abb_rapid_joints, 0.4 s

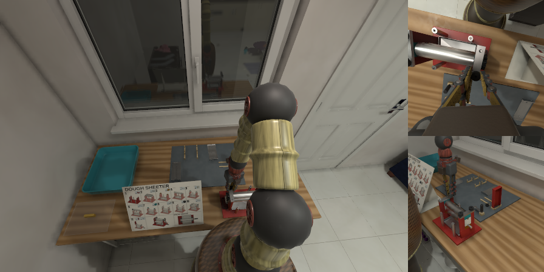R joints 29 11 41 117 1 11 157, 351 -178 179, 0 0 -100, 14 99 0, 22. Torso joints 380. Base. Camera 46 152 1090, 60 -31 -74, -46 -89 0
MoveAbsJ [29.3,11.2,40.7,117.1,1.4,11.0,157.3], vmax, fine, tool0;
g_MoveTo 22.0;
Set_torso [379.6];
Set_base [0.0,0.0,0.0];

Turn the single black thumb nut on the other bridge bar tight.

MoveAbsJ [29.2,11.2,40.6,117.2,1.3,11.1,159.3], vmax, fine, tool0;
g_MoveTo 37.0;
Set_base [-0.2,0.0,0.0];
